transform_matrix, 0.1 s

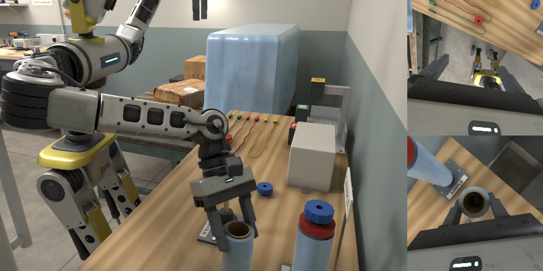R 545 -417 105, 34 -36 -87, -72 -69 0, 57. L 339 218 464, 0 0 -100, 0 -100 0, 110. Base. Camera 577 -863 494, -19 90 -39, 98 20 0
right matrix: 0.602 -0.724 0.336 0.545 -0.631 -0.690 -0.356 -0.417 0.489 0.003 -0.872 0.105; gripper: 0.057
left matrix: 1.000 0.000 0.000 0.339 0.000 -1.000 0.000 0.218 0.000 0.000 -1.000 0.464; gripper: 0.110
base: 0.000 0.000 0.000

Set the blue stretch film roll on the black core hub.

right matrix: 0.603 -0.724 0.335 0.545 -0.631 -0.690 -0.355 -0.416 0.489 0.003 -0.872 0.110; gripper: 0.052
